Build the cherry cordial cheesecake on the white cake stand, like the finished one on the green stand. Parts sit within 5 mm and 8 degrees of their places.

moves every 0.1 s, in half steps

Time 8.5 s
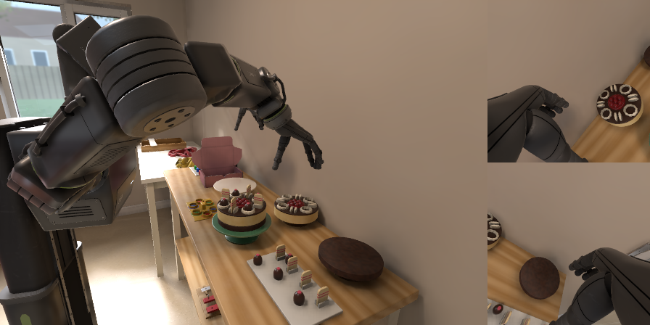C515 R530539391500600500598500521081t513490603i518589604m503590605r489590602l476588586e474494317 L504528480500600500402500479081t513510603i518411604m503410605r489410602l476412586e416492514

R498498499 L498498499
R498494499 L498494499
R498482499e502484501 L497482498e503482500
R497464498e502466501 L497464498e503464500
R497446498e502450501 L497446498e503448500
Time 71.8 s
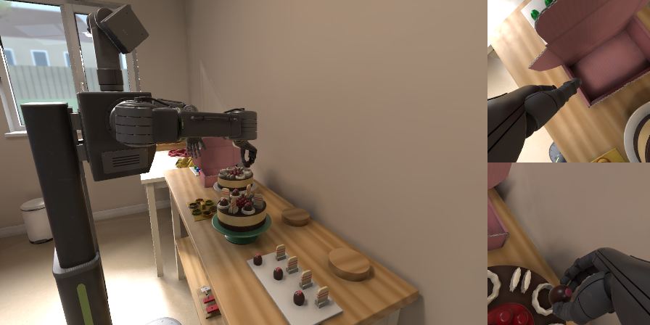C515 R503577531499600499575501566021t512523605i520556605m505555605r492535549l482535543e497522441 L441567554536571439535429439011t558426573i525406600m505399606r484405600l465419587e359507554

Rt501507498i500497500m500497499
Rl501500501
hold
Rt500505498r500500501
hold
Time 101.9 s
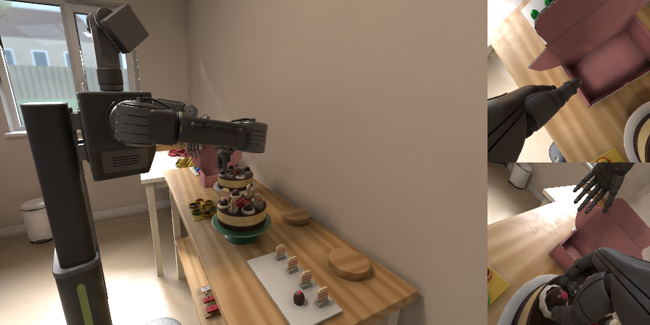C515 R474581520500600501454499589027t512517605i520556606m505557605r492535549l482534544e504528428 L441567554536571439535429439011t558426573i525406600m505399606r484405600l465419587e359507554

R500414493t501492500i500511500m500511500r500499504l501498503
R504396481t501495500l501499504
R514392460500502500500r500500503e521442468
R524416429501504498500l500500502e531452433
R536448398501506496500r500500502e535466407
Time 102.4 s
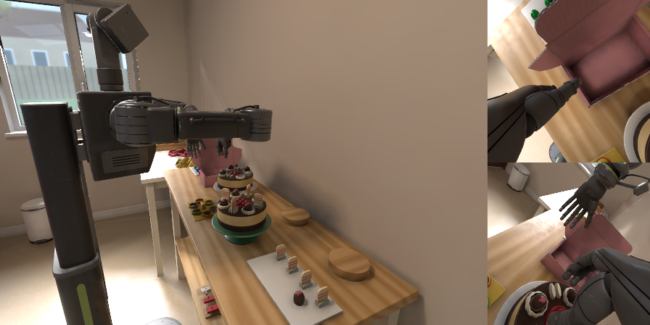C515 R476562515500600501455499589044t512511605i520567606m505567605r492535553l482533549e508518422 L441567554536570439535429439011t558426573i525406600m505399606r484405600l465419587e359507554

R544482377501506496500l500500501e534486384
R547502369501506496500l500500501e528496372
R548514367501506496500r500499501
R547516369501506496500
R546518368500506497500
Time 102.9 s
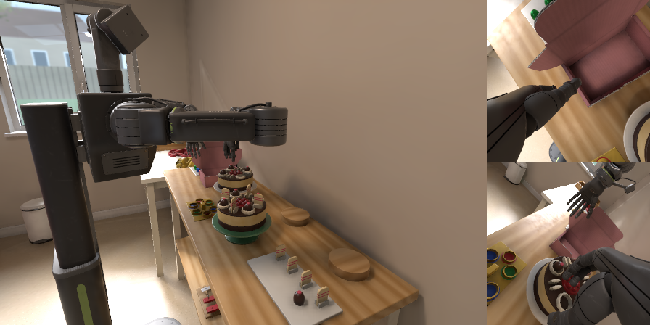C515 R485560491504600503459499591045t513510605i520567606m505568605r492534555l482533550e513516395 L441567554536571439535429439011t558426573i525406600m505399606r484405600l465419587e359507554

R546518368500506497500
R547518366501506496500e474504358
R548518367501506496500e463498363
R547518369499506494500
R546520368498506496500
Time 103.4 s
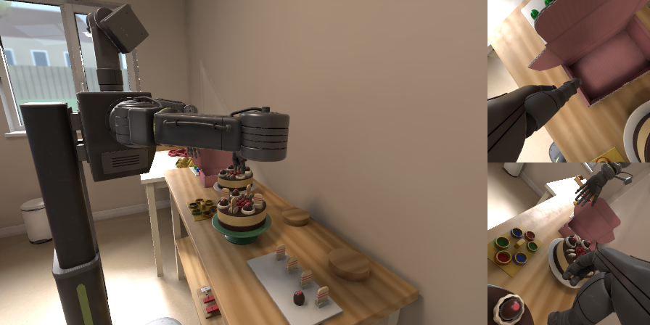C515 R497564461508600504464499593045t513510605i520567606m505568605r492534555l482533550e508517364 L441567554536571439535429439011t558426573i525406600m505399606r484405600l465419587e359507554

R546520368501506496500
R547520369501506496500
R547518369501506496500
R547518369499506494500
R547518366499506494500
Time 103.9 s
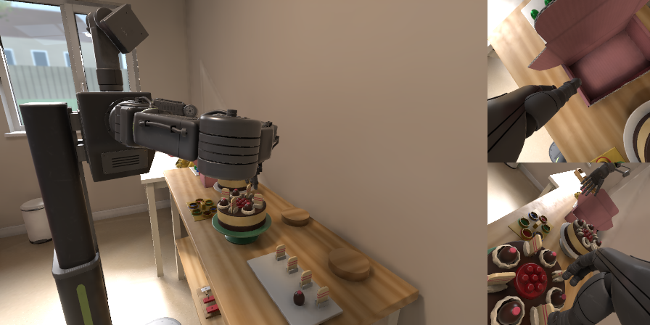C515 R507568434511599504468499595045t513510605i520567606m505568605r492534555l482533550e491517340 L441567554536571439535429439011t558426573i525406600m505399606r484405600l465419587e359507554

R546518368501506496500
R546518368501506496500
R547518369501506496500
R547518369499506494500e433492459
R546516371499506494500e442496468
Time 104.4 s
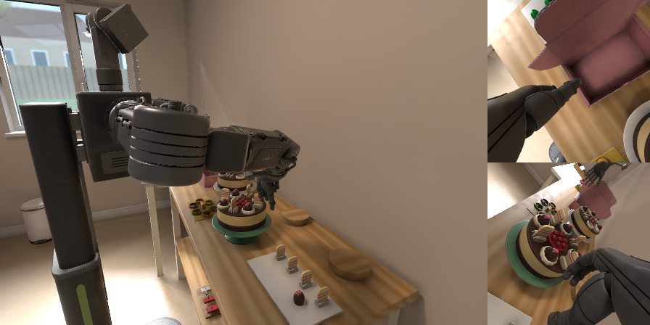C515 R516572409514599505472499596045t513510605i520567606m505568605r492534555l482533550e474513326 L441567554536571439535429439011t558426573i525406600m505399606r484405600l465419587e359507554

R546516371501508496500e448502473
R546518371501508496500
R545528372501506496500
R543540378499506494500
R537564396
